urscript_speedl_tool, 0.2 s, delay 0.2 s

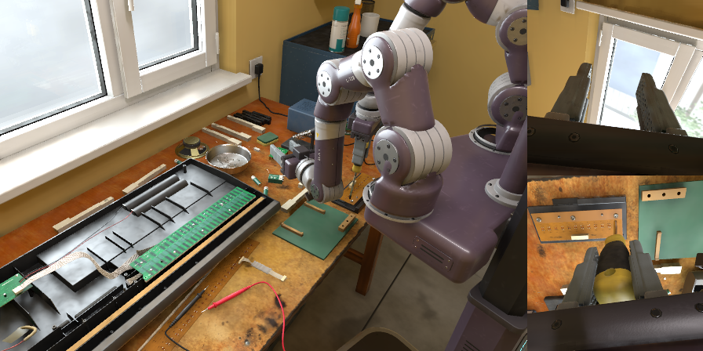R 287 616 997, 0 100 0, -50 0 -87, 32. L 77 620 1031, -44 6 90, -90 0 -44, 50. Base. Camera 1553, 2 57 82, 100 -4 0

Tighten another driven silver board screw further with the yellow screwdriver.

speedl(in_tool([0.001, 0.000, 0.023, 0.00, 0.01, 0.61]), a=5) # right
rq_move(255) # right
speedl(in_tool([-0.001, 0.001, -0.002, 0.00, 0.00, 0.00]), a=5) # left
rq_move(119) # left
set_base([0.000, 0.000, 0.00])
